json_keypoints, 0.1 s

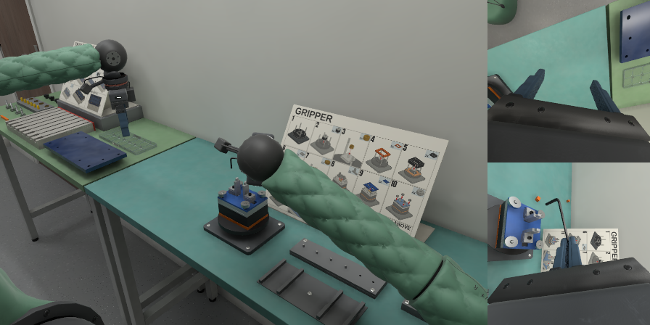R 745 -10 1059, 78 41 -48, 50 8 87, 3. L 785 459 1064, 0 0 -100, 71 71 0, 88. Camera 6 -388 1487, 77 44 -46, 47 -88 -5
{"right": {"points": [652.2, -58.7, 1116.4, 739.8, -11.0, 1048.7, 751.1, -9.2, 1068.4]}, "left": {"points": [784.6, 459.7, 1183.5, 822.7, 497.7, 1063.4, 746.4, 421.1, 1063.6]}}

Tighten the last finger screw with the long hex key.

{"right": {"points": [657.5, -93.5, 1117.5, 741.4, -38.4, 1050.9, 751.1, -36.0, 1068.2]}, "left": {"points": [784.6, 459.4, 1183.7, 822.7, 497.5, 1063.6, 746.4, 420.9, 1063.8]}}
